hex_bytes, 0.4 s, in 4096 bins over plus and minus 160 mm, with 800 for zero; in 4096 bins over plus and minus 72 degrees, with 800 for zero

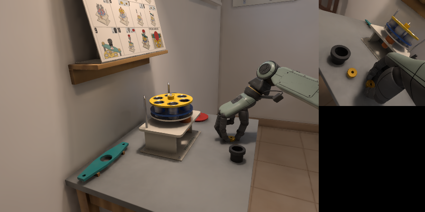R 250 378 703, 0 100 0, -100 0 7, 19, tips 19 36 148, 31 74 150, 8 74 149, -13 48 75. Camera 397, -2 32 95, 100 6 0

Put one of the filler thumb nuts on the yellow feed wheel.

7FB80978E800800800F8280080080080080080080080080080080C7DC
